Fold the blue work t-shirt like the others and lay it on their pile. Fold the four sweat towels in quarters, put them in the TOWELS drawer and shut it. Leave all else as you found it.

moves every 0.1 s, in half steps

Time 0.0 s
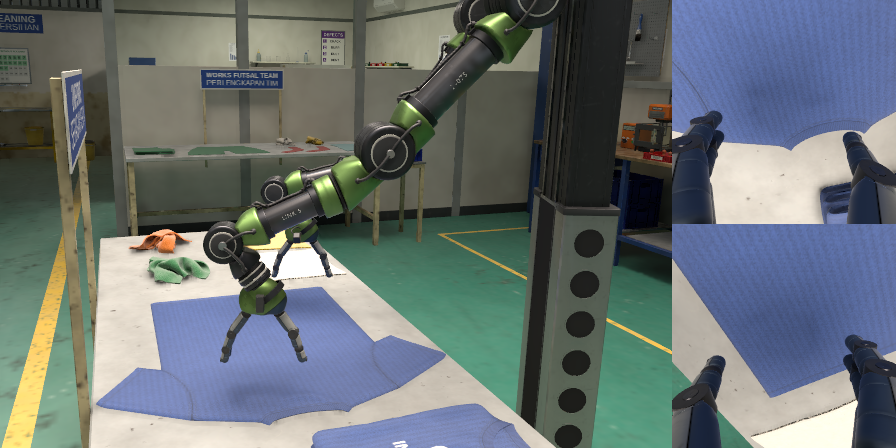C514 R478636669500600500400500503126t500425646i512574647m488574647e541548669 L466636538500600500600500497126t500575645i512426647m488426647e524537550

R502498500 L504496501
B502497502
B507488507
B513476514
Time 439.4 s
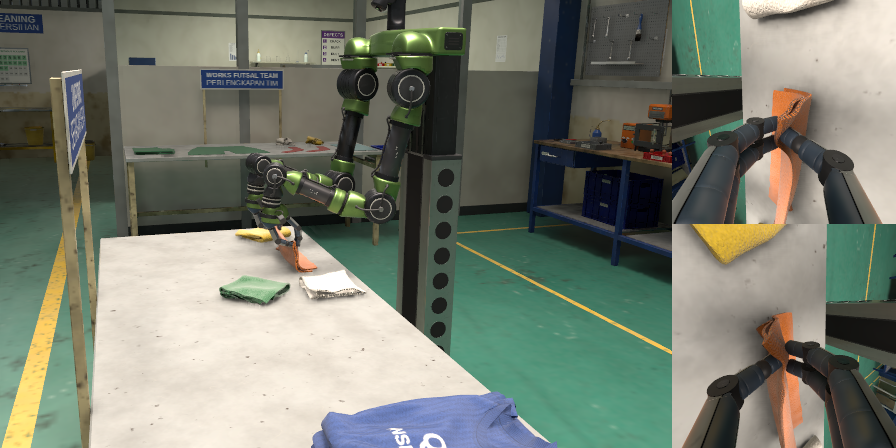C514 R447639804551584518580446526000t500492644i512510646m488508646e502606845 L466639750551584518420554473000t500503645i512489647m488489646e535606751

R463532489505502487500 L464532487503500486500
R464532487505500487500 L464532487505500487500
R464532487503500486500 L464532487505500487500
R466530488503500488500 L464530487505500487500
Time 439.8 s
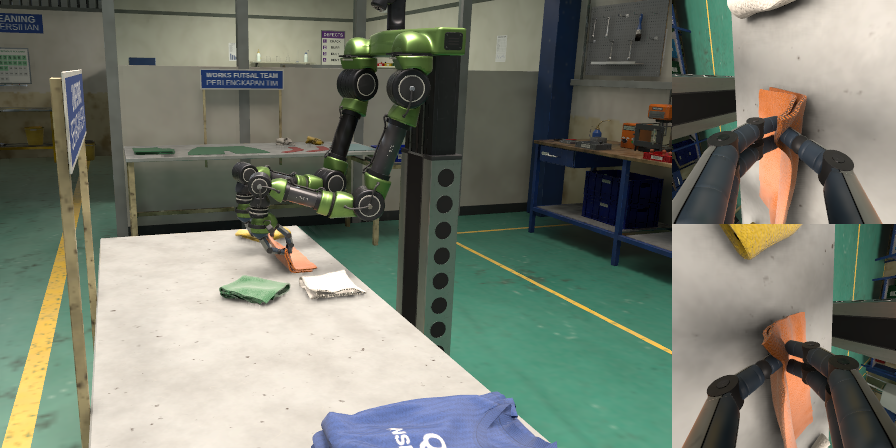C514 R440645802558579520575438524000t500492644i512510646m488508646e494603840 L459645748558579520425561474000t500503645i512489647m488489646e525603749

R466530488502500490500 L466530488503500488500
R466528488504500493500 L466528488502500492500
R468526488504500493500 L468526488501500494500
R470522489503500495500 L470522489503500495500
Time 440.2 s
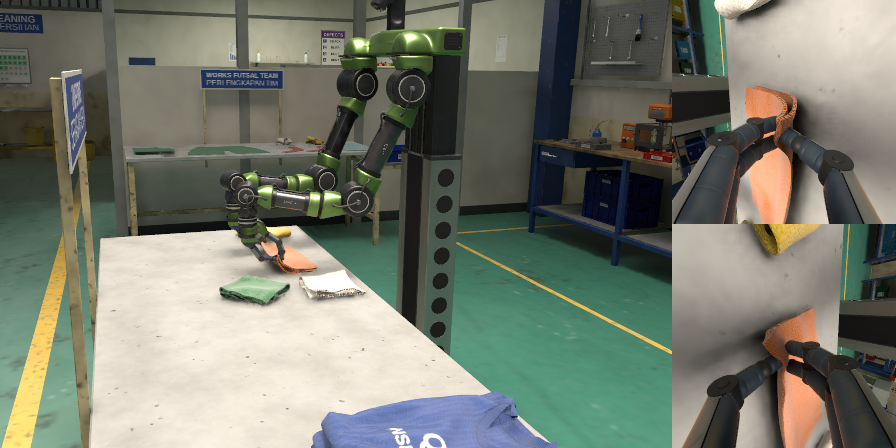C514 R434650800563575522571433522000t500493644i512510646m488508646e486600836 L453650746563575521430567475000t500503645i512489647m488489646e516600748

R473520492501500494500 L473520492503500495500
R475518492501500496500 L475518492
R479516493501500496500 L479516493501500496500
R481512493501500496500 L483514494501500496500
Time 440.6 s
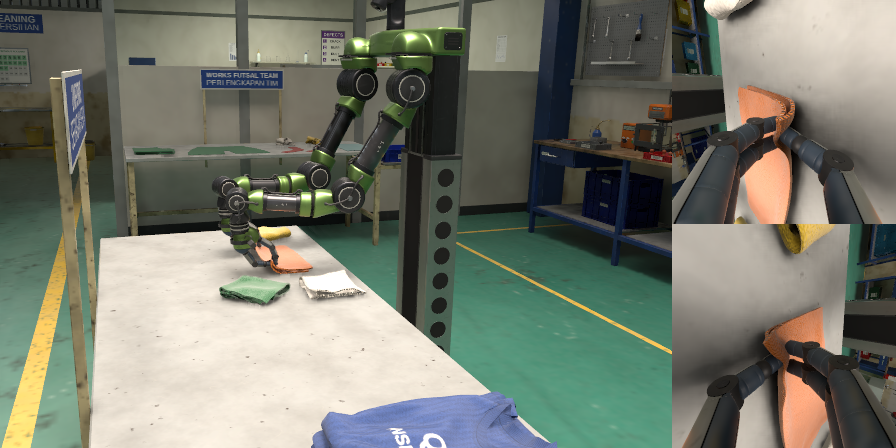C514 R430654799566572523569431522000t500493644i512510646m488508646e480596833 L448654744566572523432569477000t500503645i512489647m488489646e510596746

R485510494 L485510494
R486508497500500498500 L489508495500500498500
L493504496
R498502500
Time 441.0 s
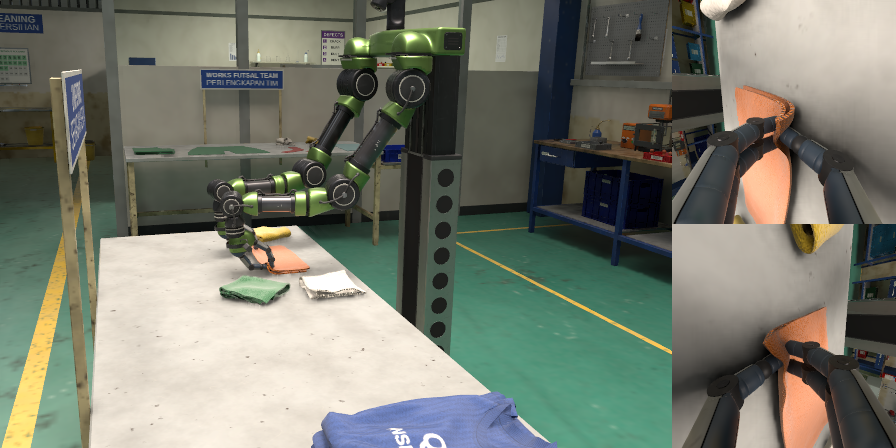C514 R427655798567571523567429521000t500493644i512510647m488508646e477594832 L446655743567571523433571477000t500503645i512489647m488489646e506594746

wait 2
R502498500
hold
Rt500520488i500483491m500483491 Lt500479487i500519491m500518492
R504496501t500507495i500494496m500495496 L503496503t500494494i500508495m500507496
R506494501t500491500i500506499m500508499 L505494503t500512500i500495499m500494500
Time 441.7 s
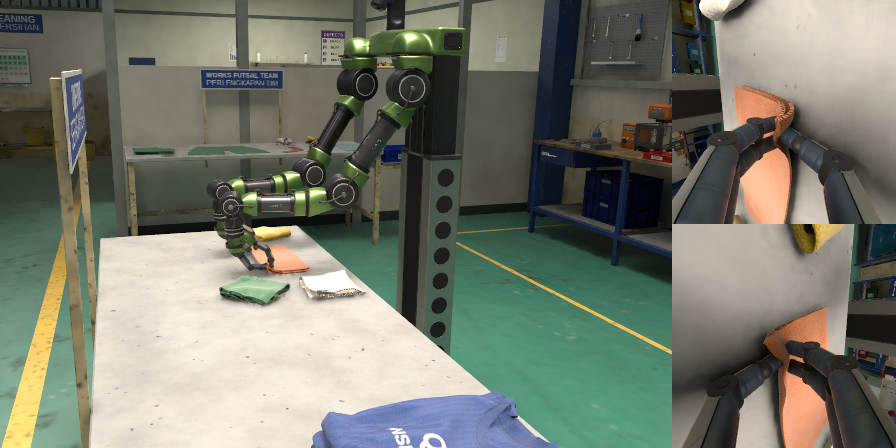C514 R427655798567571523567429521000t500492644i512510646m488508646e477594832 L446655743567571523433571477000t500504645i512489647m488489646e506594746

R508492502t500486502i500511501m500513501 L507492504t500518501i500490500m500490500
R508492502t500484502i500512501m500513501 L508492502t500519502i500489501m500488501
R507490504t500490502i500508501 L508492502m500492501
R507492504i500503500m500503500 L508492502t500505500i500497500m500497500
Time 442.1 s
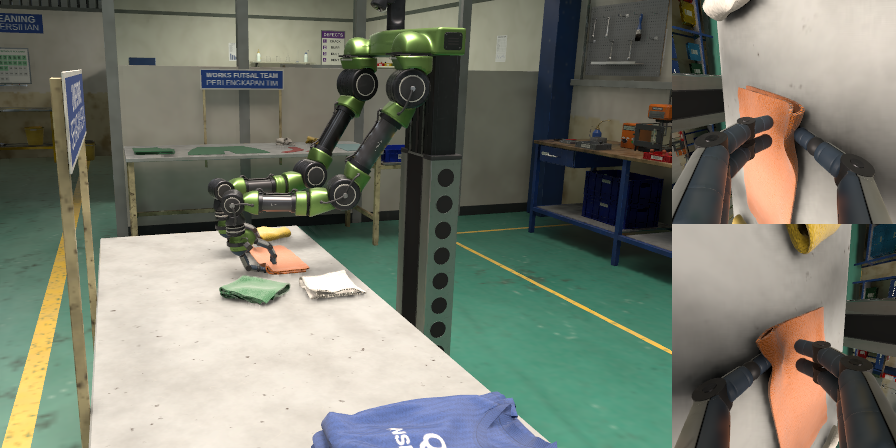C514 R428654798567571523568429521025t500479645i512521647m488521646e478595832 L447654744567571523433571477025t500521645i512479647m488479646e507595746

R507492504 L510492502
R508494502 Li500501500
Rt500501500
R504498501 Lt500499500
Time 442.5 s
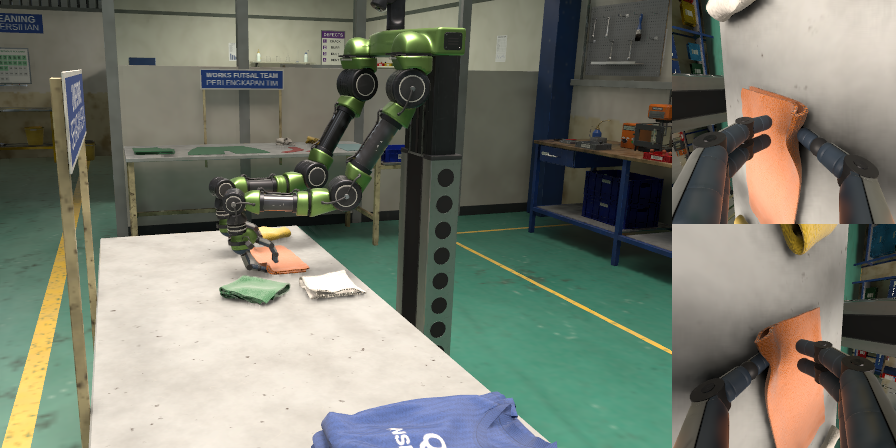C514 R429653798567571523568429521028t500477646i512521647m488521646e479595833 L448653744567571523433571477028t500523645i512479647m488479646e508595746

hold
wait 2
R496496499 L496496499
R489496495 L490496498
R483494494 L483492494
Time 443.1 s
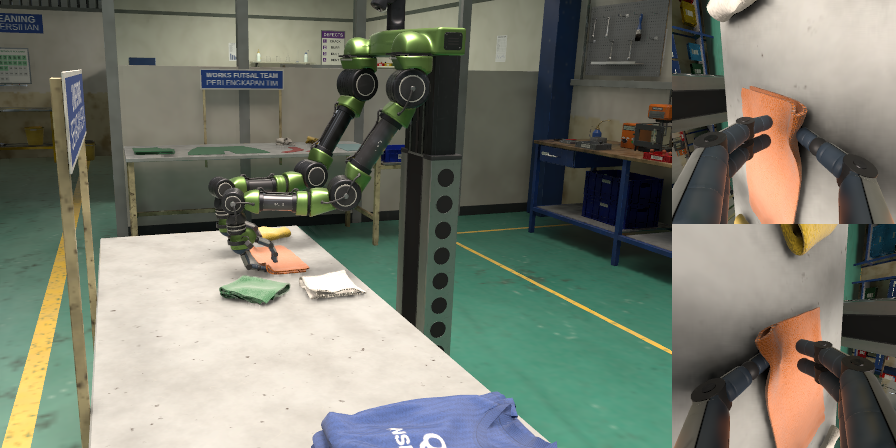C514 R428653798567571523567429521027t500478646i512521647m488521646e478595832 L447653744567571523433571477027t500522645i512479647m488479646e507595746

R477492493 L477492493
R473488492 L474488490
R472484489 L470484489
R470480489499500504500 L470480489497500503500
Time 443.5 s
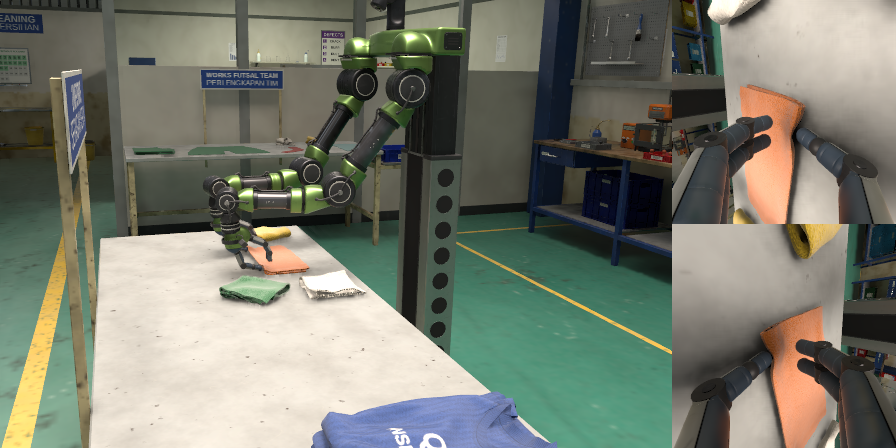C514 R423652797567571523567429521027t500478646i512521647m488521646e473591830 L442651742567571523433571477027t500522645i512479647m488479646e502592745

R470476489498500508500 L470476489496498507500
R469468491494502515500 L472470487492496515500
R471464493493502521500 L473464485490494518500
R472460495493502523500 L477460482487494522500
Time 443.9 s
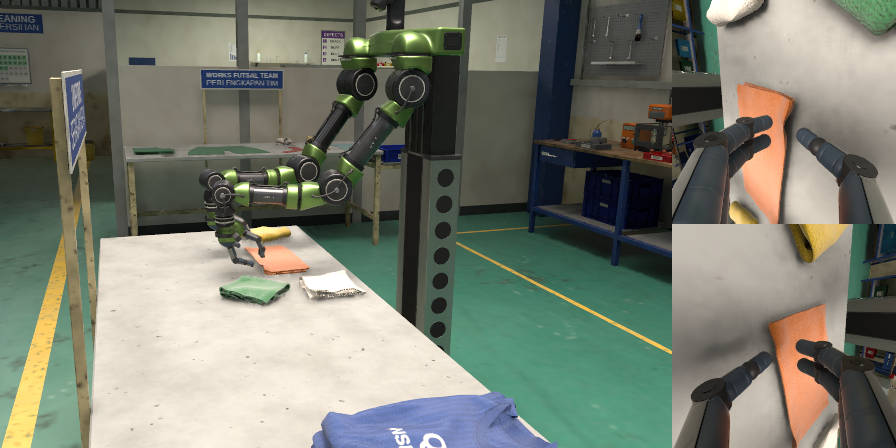C514 R418647795562576521572435522027t500478646i512521647m488521646e472590829 L437647740562576521429565473027t500522645i512479647m488479646e501590745

R476458498494500525500 L480456481487494522500
R478454499494500525500 L484456480486494523500
R481454502492502525500 L489456479487492522500
R485456505491504529500 L495456478484484523500
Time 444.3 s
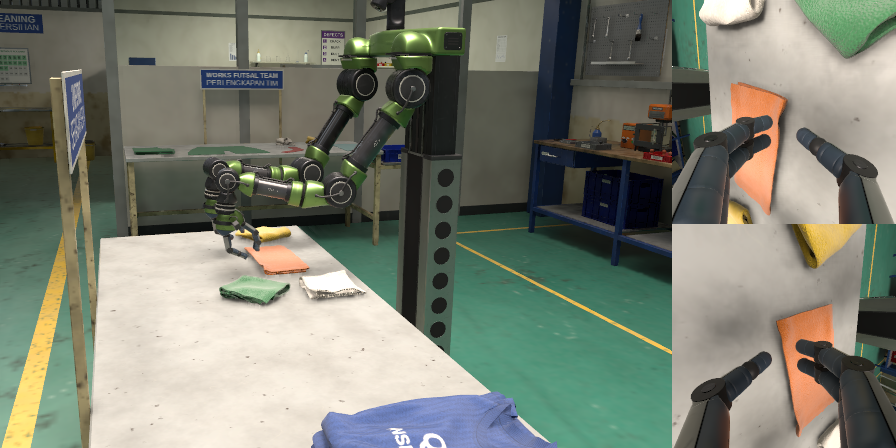C514 R413640794550585517581447524027t500478646i512521647m488521646e475593831 L433640736550585517422553465027t500522645i512479647m488479646e504593745

R488456507490504533500 L500454475484474523500
R491456510489506537500 L505456472482468524500
R490456514487506538500 L505456468482466524500
R490456518487506538500 L506456465482466524500
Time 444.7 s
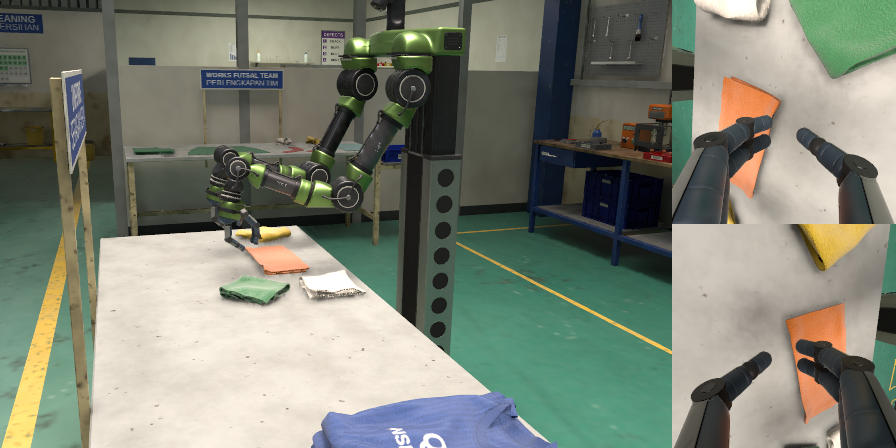C514 R410633796531594510591467524027t500478646i512521647m488521646e482597835 L432633731534593515423537448027t500522645i512479647m488479646e510596745

R489456520489506538500 L509456461482466524500
R490456524489506538500 L511456455482466524500
R492456527489506538500 L515456452482466524500
R494458527489506537500 L515458452482468523500
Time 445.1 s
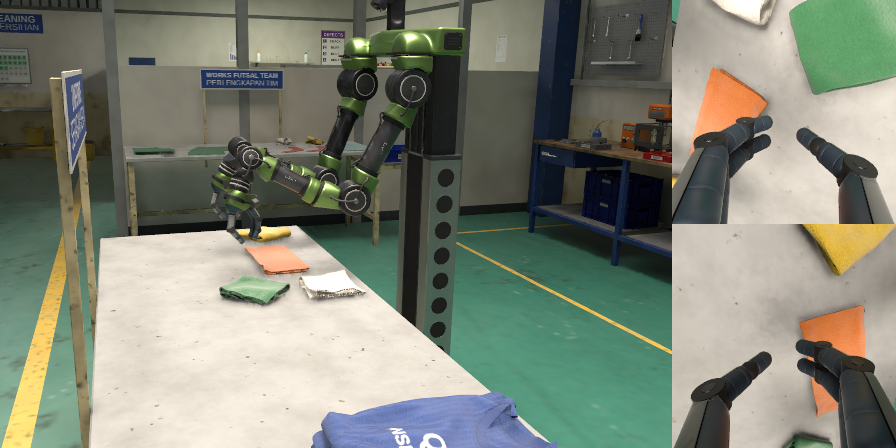C514 R407625799509600502597491523027t500478646i512521647m488521646e490602840 L433625724517598510432519429027t500522645i512479647m488479646e515599745

R494460525490506533500 L516462457483470519500
R494466523491504529500 L516466461486474517500
R494472523492504525500 L515470464488478516500
R495478519493502519500 L513476470491482512500
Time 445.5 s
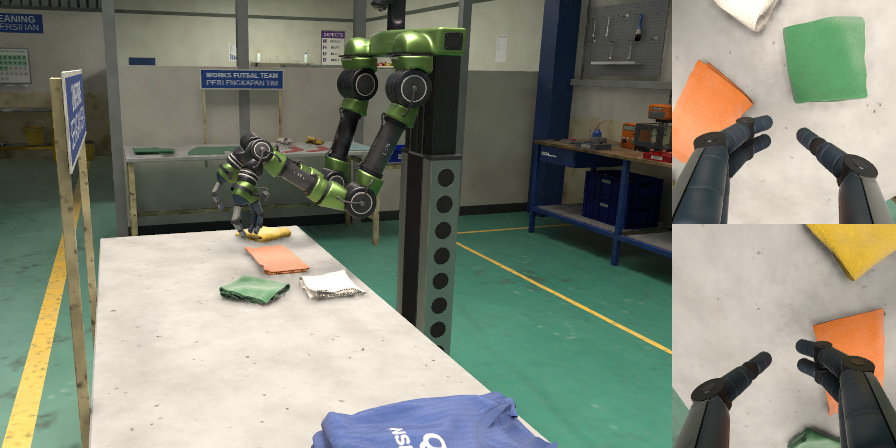C514 R406619803491599496598510520027t500478646i512521647m488521646e497604844 L436619716505600504443506418027t500522645i512479647m488479646e519601744

R498480516494502515500 L510480476491486510500
R500486508498502510500 L508486485
hold
R501498502
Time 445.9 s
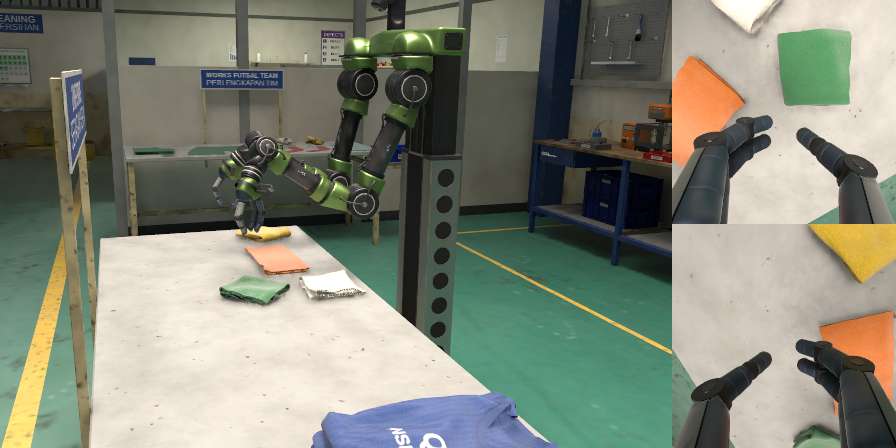C514 R405617805484599494597517518027t500478646i512521647m488521646e499605846 L437617713500600500448500415027t500522645i512479647m488479646e521601744

hold
hold
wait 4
B498499500
B493497500
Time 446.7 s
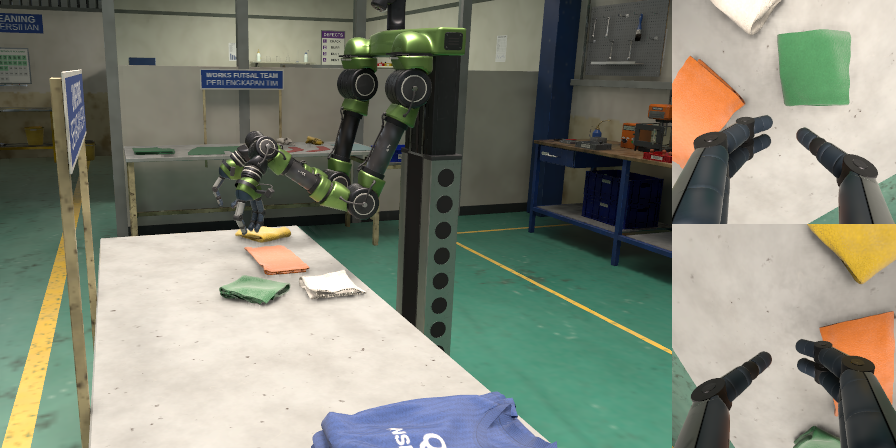C514 R405617805484599495597517518027t500478646i512521647m488521646e500605846 L437617713500600500448500415027t500522645i512479647m488479646e521601745

L503498503 B486494500
B478491500
B470488501
B462485501
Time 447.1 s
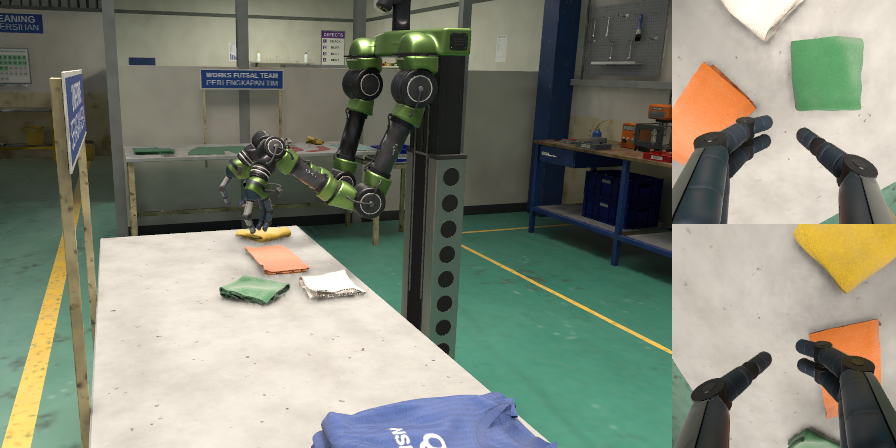C514 R412617811484599495597517518027t500478646i512521647m488521646e507605852 L444617719500600500448500414027t500522645i512479647m488479646e528601751

B456482500
B451480500
B446478500
B442477501
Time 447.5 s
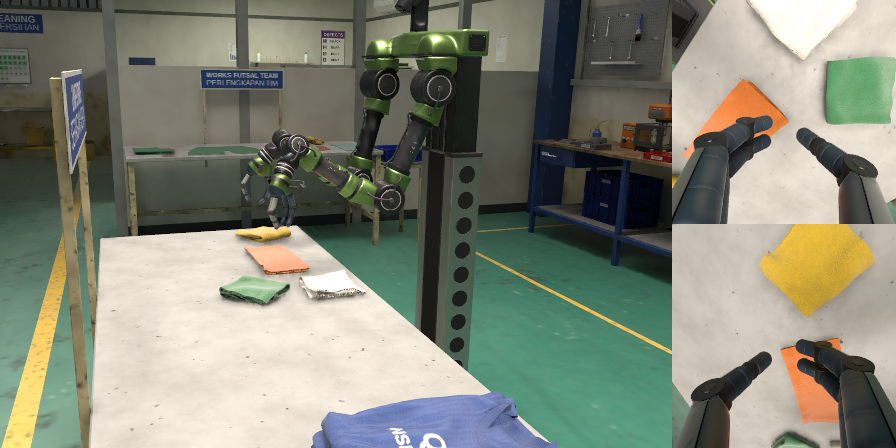C514 R429617826484599495597517518027t500478646i512521647m488521646e524605867 L461617734500600500448500414027t500522645i512479647m488479646e545601766

B439475501
B436474501
B434474500
B434474500
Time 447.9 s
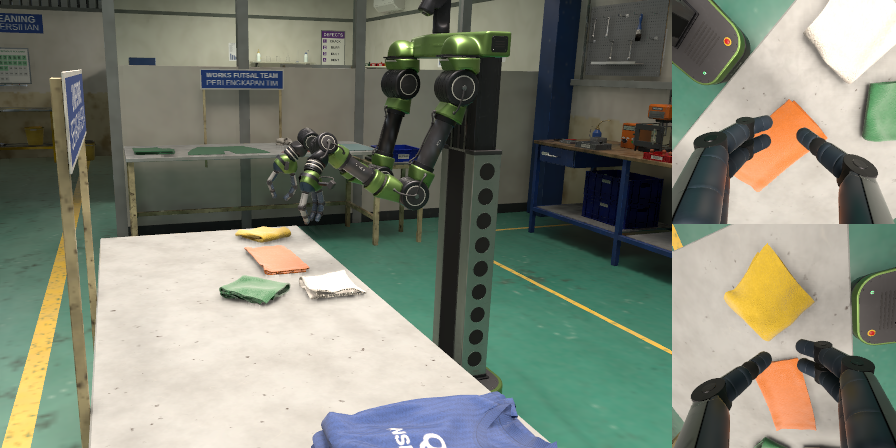C514 R452617845484599495597517519027t500478646i512521647m488521646e546605886 L484617753500600500448500414027t500522645i512479647m488479646e568601785

B435473500
B436473501
B438475501
B441476501
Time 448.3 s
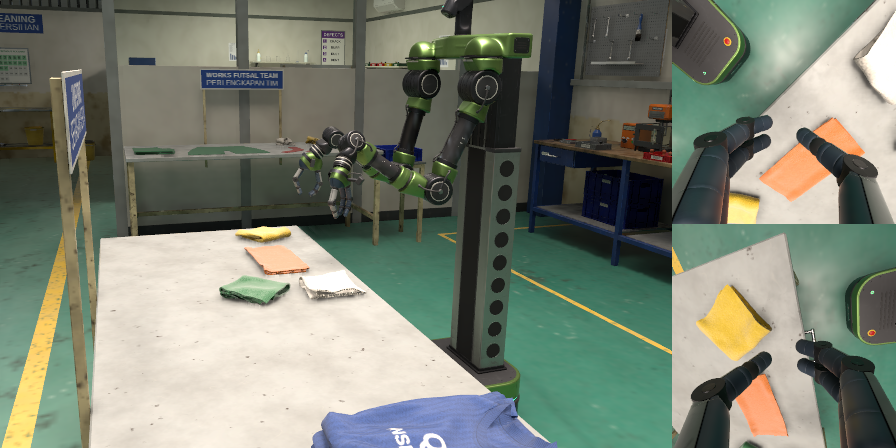C514 R474617865484599494597517519027t500478646i512521647m488521646e568605906 L507617773500600500449500414027t500522645i512479647m488479646e590601804

B445478500
B450480500
B455482500
B462484500
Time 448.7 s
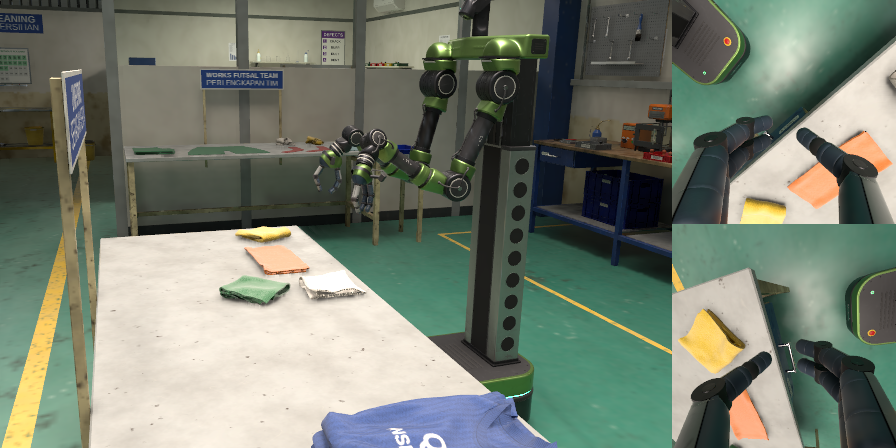C514 R493617880484598494597517519027t500478646i512521647m488521646e586605921 L525617788500600500449500414027t500522645i512479647m488479646e608601820

B469487500
B476490501
B483493501
B491497500
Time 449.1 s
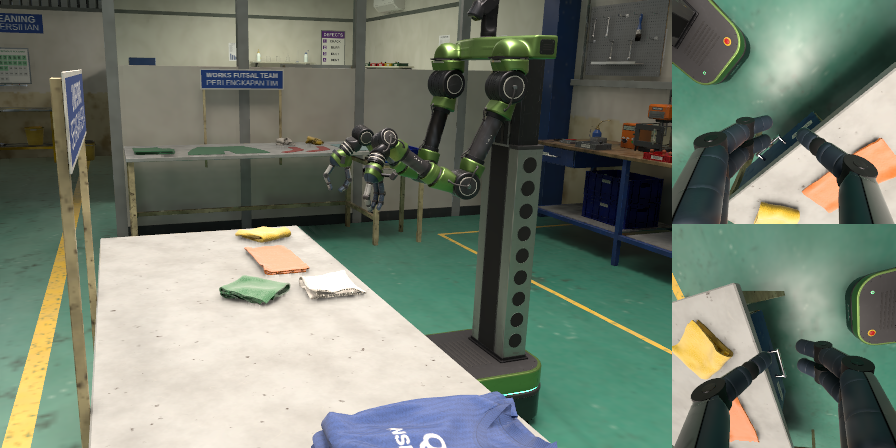C514 R501617888484598494597517519027t500478646i512521647m488521646e595605929 L534617796500600500449500414027t500522645i512479647m488479646e617601828

hold
hold
hold
hold
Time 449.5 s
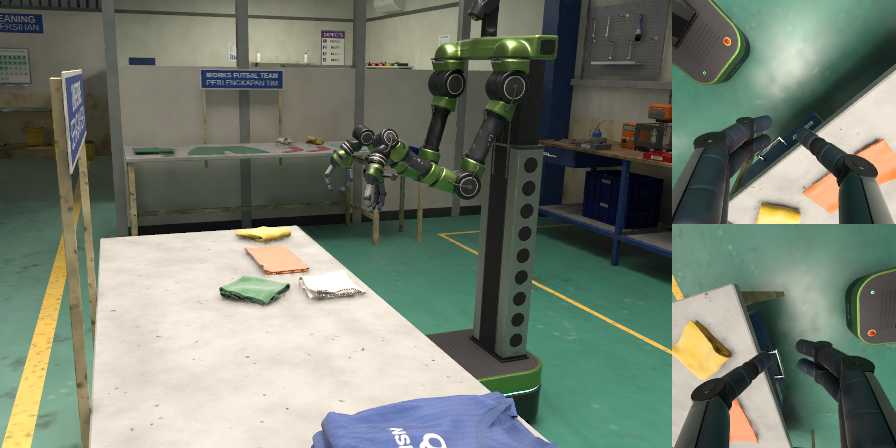C514 R501617888484599495597517519027t500478646i512521647m488521646e596605929 L534617796500600500449500414027t500522645i512479647m488479646e618601828

hold
hold
R502506500e496508499 L502506500e498508500
R500522500e496522499 L500522500e496522499
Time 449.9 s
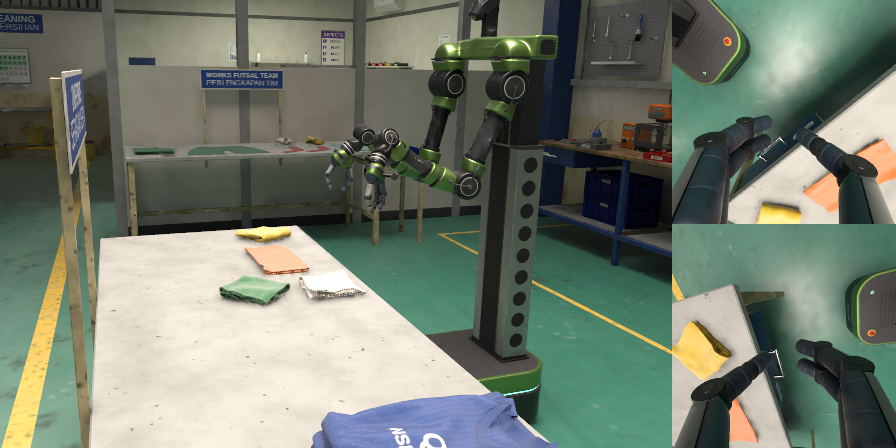C514 R502617888484599494597517519027t500478646i512521647m488521646e596606930 L534617796500600500449500414027t500522645i512479647m488479646e618601828

R500542500e498540500 L500542500e498538500
R500556500e502550500 L500556500e502550500
R502562500e502554500 L502562500e502554500
R502558500e502554500 L504560501e502554500
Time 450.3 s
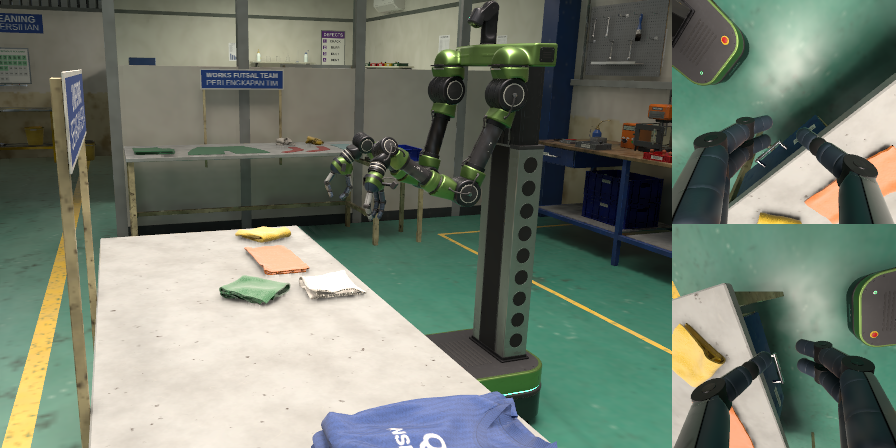C514 R502626888484599494597517519027t500478646i512521647m488521646e596613930 L534626796500600500449500414027t500522645i512479647m488479646e618609828

R504554501e500552500 L504556501e500552500
R502550500e498552500 L502550500e498550500
R502550500e498552500 L502548500e496550499
R502548500e496552499 L502548500e496550499
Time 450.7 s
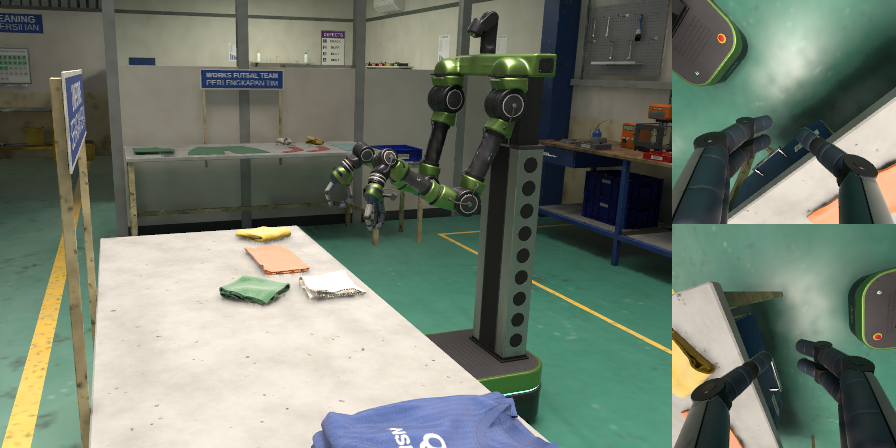C514 R502635888484599494597517519027t500478646i512521647m488521646e597622930 L534635796500600500449500414027t500522645i512479647m488479646e619618828

R502544500e495552497 L502544500e496550499
R502532500e493546496 L502532500e492544498
hold
hold
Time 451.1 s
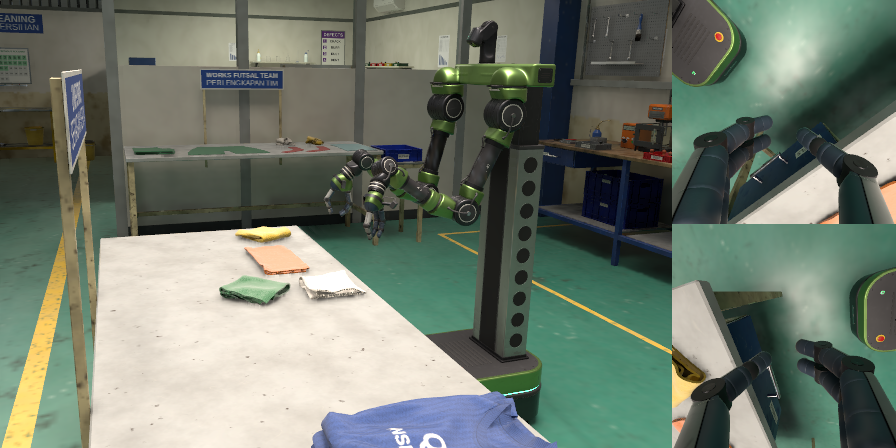C514 R502642888484599494597517519027t500478646i512521647m488521646e596630930 L534642796500600500449500414027t500522645i512479647m488479646e618626828

hold
hold
hold
hold
R505504489499498506500t500494500i500506500m500506500
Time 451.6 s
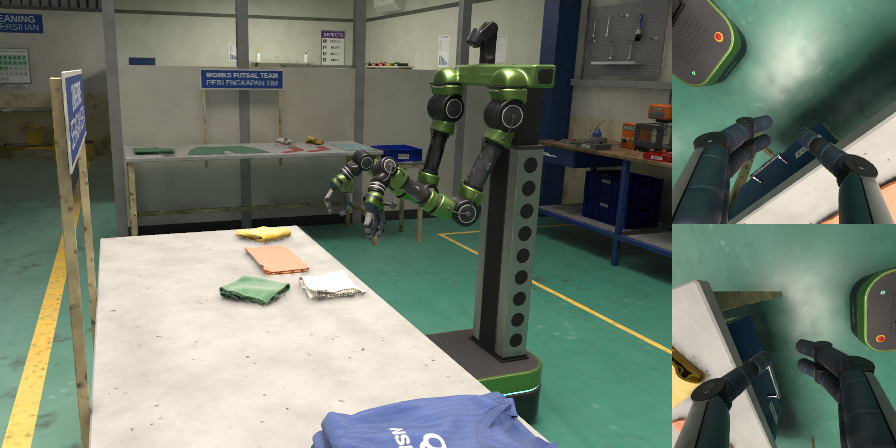C514 R502642888484599494597517519027t500478646i512521647m488521646e596630930 L534642796500600500449500414027t500522645i512479647m488479646e618626828

R511508474498498510500t500491500i500509500m500509500
R519514457496496517500m500508500 L502500500
R522518444495496521500
R524528434493494527500
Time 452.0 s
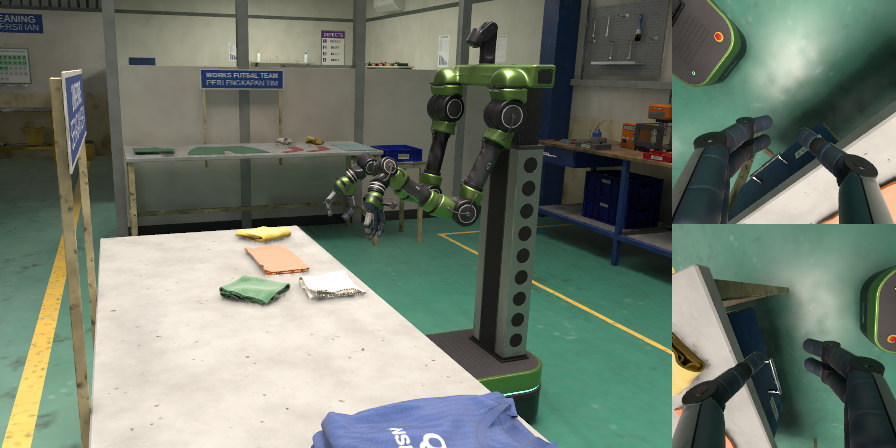C514 R504644882476597492595525520043t500469646i512529647m488529646e601631930 L534642796500600500449500414027t500522645i512479647m488479646e618626828

R522532425490492531500
R523538421489492534500
R521542423489492534500
R519544424491492535500
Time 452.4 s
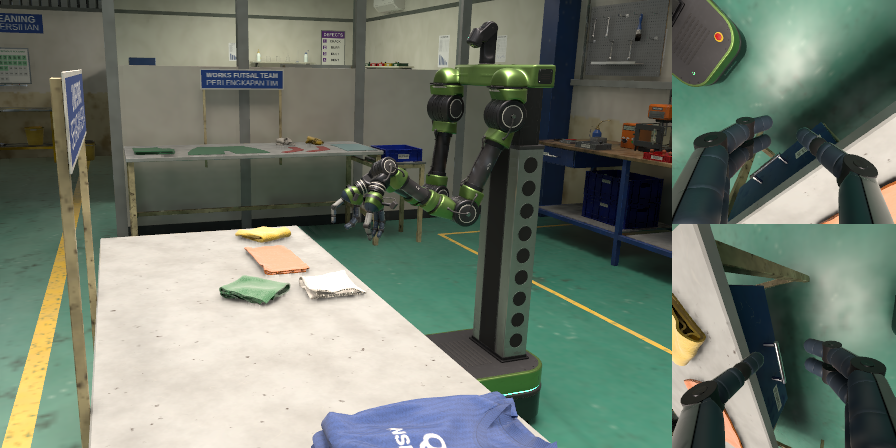C514 R507650869458590486587544522044t500469646i512530647m488530646e609633933 L534642796500600500449500414027t500522645i512479647m488479646e618626828

R514546427491492535500
R511550431489494534500
R508554432489496534500
R504558433489496536500
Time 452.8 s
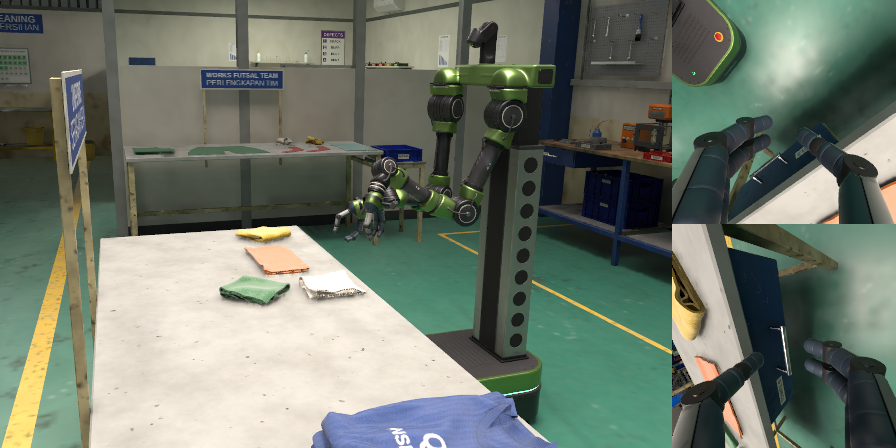C514 R508658856442579481576562522044t500469646i512530647m488530646e612633935 L534642796500600500449500414027t500522645i512479647m488479646e618626828

R498560434489496536500
R494558439490496533500
R492552447491496529500
R492544459494496525500
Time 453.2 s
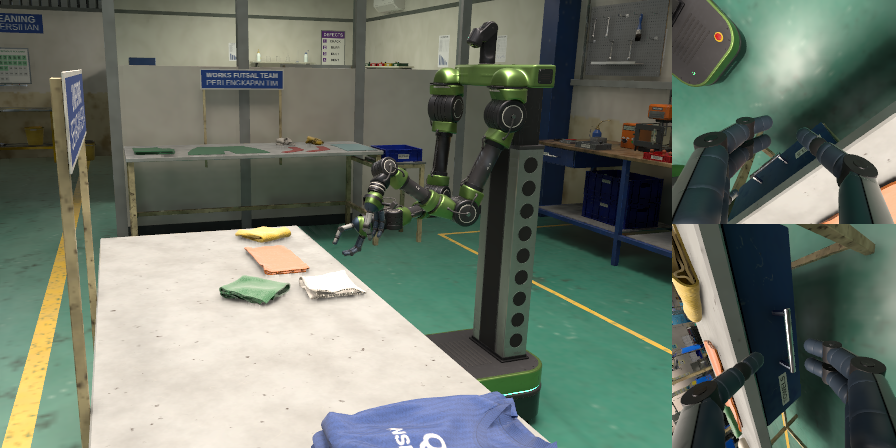C514 R507668845428565476562576520044t500469646i512530647m488530646e609632931 L534642796500600500449500414027t500522645i512479647m488479646e618626828

R493534469495498519500
R497520481495498513500
hold
R500500498
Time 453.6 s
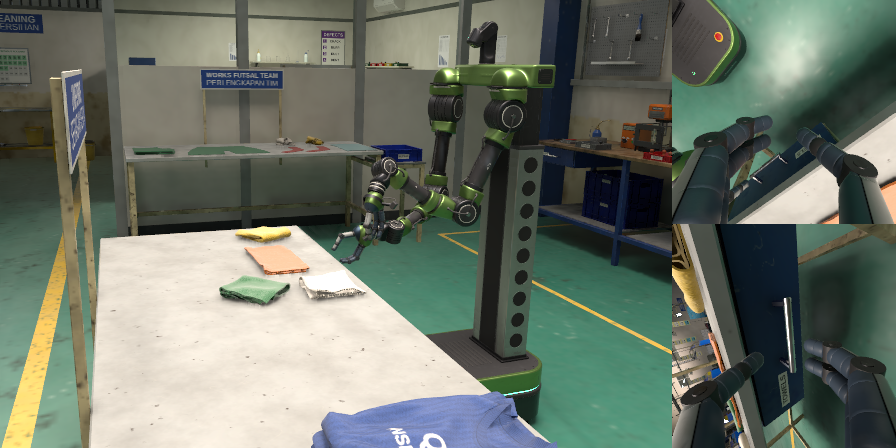C514 R506673841423557473554582518044t500469646i512530647m488530646e607632927 L534642796500600500449500414027t500522645i512479647m488479646e618626828

R500496502500500500500
hold
hold
hold
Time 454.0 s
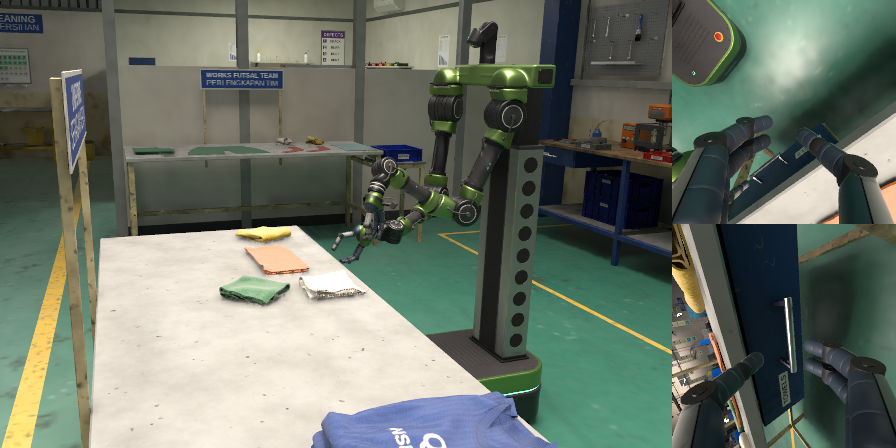C514 R505673841423557473554582518044t500469646i512530647m488530646e607632927 L534642796500600500449500414027t500522645i512479647m488479646e618626828

R497506497
R492514492
R485524486
R479530485
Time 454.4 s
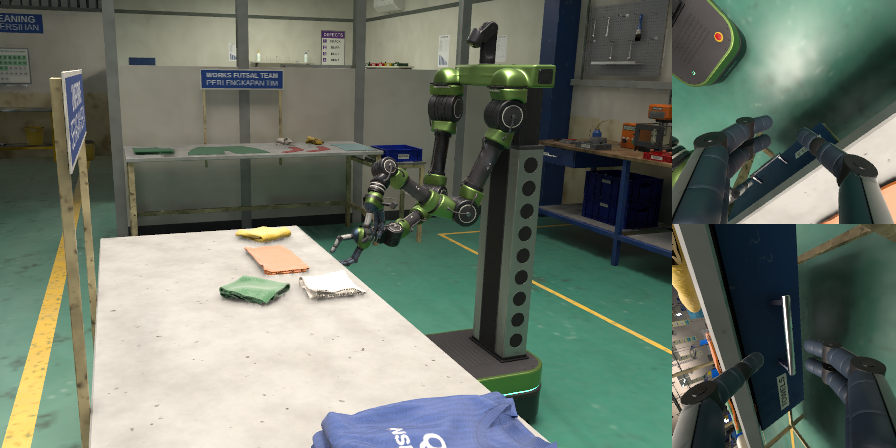C514 R504676839423557473554582519044t500469646i512530647m488530646e605631925 L534642796500600500449500414027t500522645i512479647m488479646e618626828

R473534483
R471534485
R469532484
R468532486
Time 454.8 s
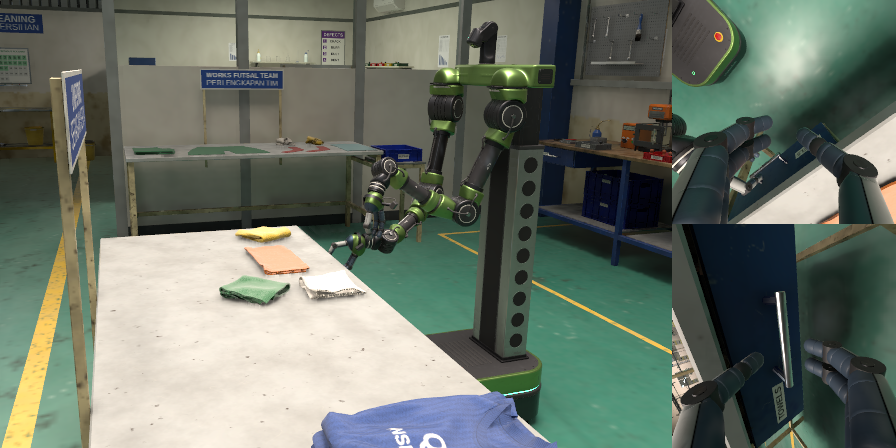C514 R498682836422557473554582518044t500469646i512530647m488530646e600629918 L534642796500600500449500414027t500522645i512479647m488479646e618626828

R464530487
R464528489
R467522490
R475516492
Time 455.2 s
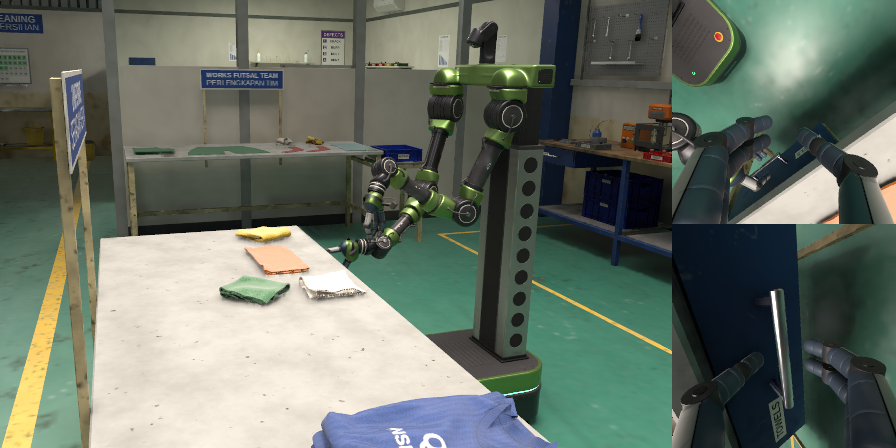C514 R492687834422557473554582518044t500469646i512530647m488530646e593625911 L534642796500600500449500414027t500522645i512479647m488479646e618626828

L501498502
R494502499
hold
hold
hold
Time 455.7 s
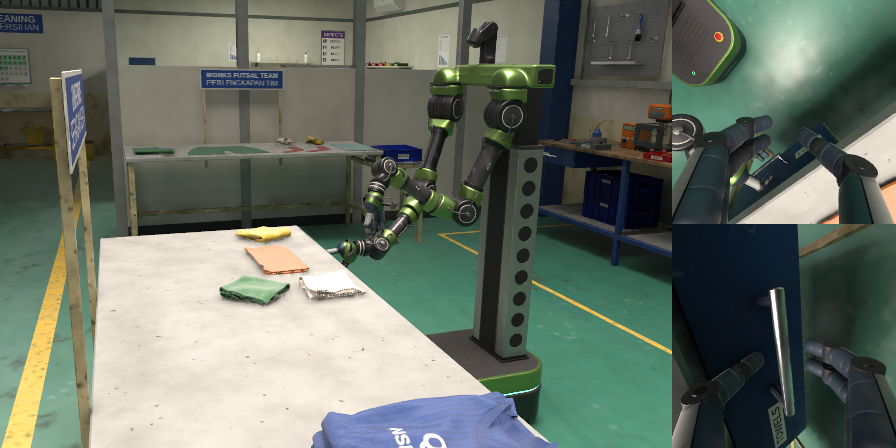C514 R491688834423557473554582519044t500469646i512530647m488530646e590623908 L534642796500600500449500414027t500522645i512479647m488479646e618626828

hold
hold
hold
R501496502
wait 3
Rt500505500i500496500m500496500
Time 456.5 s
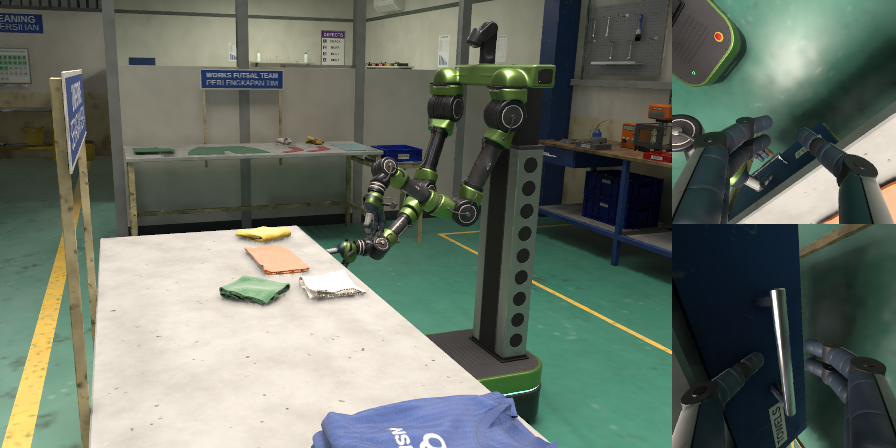C514 R491687834423557473554582518044t500469646i512530647m488530646e590624908 L534642796500600500449500414027t500522645i512479647m488479646e618626828

Ri500495500m500495500
Rt500505500i500495500
Rt500505500i500495500m500495500
Rt500505500i500495500m500496500
